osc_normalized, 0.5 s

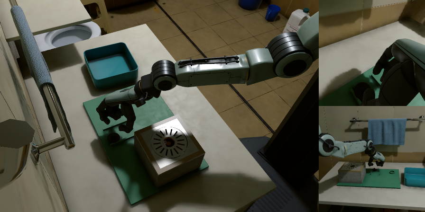R 684 -369 62, 35 21 -91, 39 -92 -7, 21, tips 22 28 128, 23 84 130, 8 53 89, -13 48 80. Camera 925 119 856, -41 -47 -78, -80 60 6

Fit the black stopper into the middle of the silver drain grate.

[0.011, 0.009, -0.070, 0.002, -0.005, 0.009, 0.65, 0.000, 0.000, 0.000, 0.000, 0.000, 0.000, 0.000, 0.000, 0.000, 0.000, 0.000, 0.000]
